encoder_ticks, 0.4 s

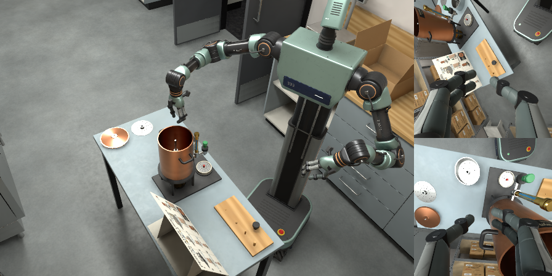R joints 2 64 99 66 -94 -73, 429 -506 1129, 3 2 -100, 15 99 2, 30, tips 0 -24 145, 12 23 147, -12 23 147. L joints 5 37 132 69 -97 -22, 417 193 1208, 22 -53 -82, -43 70 -57, 23, tips 0 21 145, 12 -20 147, -12 -20 146. Torso joints 932. Base. Camera 1401 365 2363, -56 -39 -73, -60 80 3
2075,2779,3172,2795,974,1215,30,0,-24,145,12,23,147,-12,23,147,2104,2469,3548,2831,945,1795,23,0,21,145,12,-20,147,-12,-20,146,932,0,0,2048

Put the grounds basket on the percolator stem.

1949,2736,3103,2741,1105,1205,30,0,-24,145,12,23,146,-12,23,147,2104,2470,3548,2831,946,1795,24,0,21,145,12,-20,147,-12,-20,146,932,0,0,2048
